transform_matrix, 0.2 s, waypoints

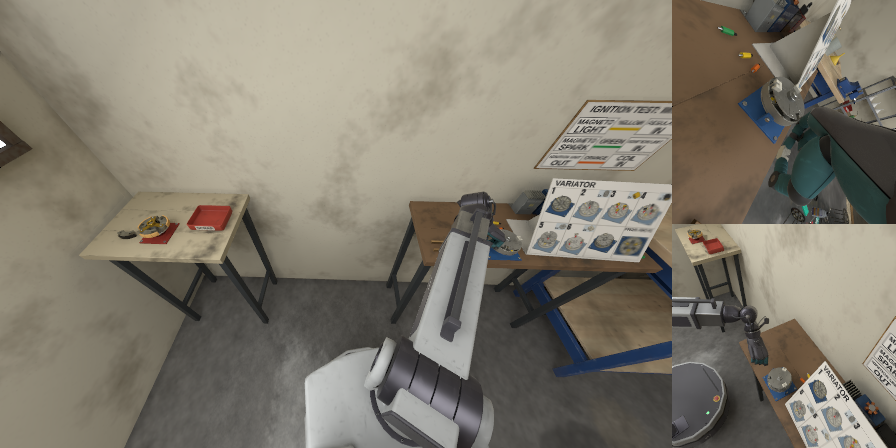R 437 -453 65, -21 6 -98, -12 -99 -3, 0, tips 18 32 104, 19 62 104, 7 33 76, -8 29 70, -17 31 61. Base. Camera 30 159 760, 65 -9 -75, -14 -99 0
matrix: 0.969 -0.124 -0.212 0.437 -0.114 -0.992 0.058 -0.453 -0.217 -0.032 -0.976 0.065; gripper: 0.000; thumb: 0.018 0.032 0.104; index: 0.019 0.062 0.104; middle: 0.007 0.033 0.076; ring: -0.008 0.029 0.070; little: -0.017 0.031 0.061
base: 0.000 0.000 0.000

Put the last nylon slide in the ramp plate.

matrix: 0.887 -0.417 -0.198 0.431 -0.391 -0.906 0.159 -0.503 -0.246 -0.064 -0.967 0.080; thumb: 0.018 0.034 0.103; index: 0.019 0.058 0.103; middle: 0.007 0.033 0.077; ring: -0.008 0.029 0.068; little: -0.016 0.031 0.062
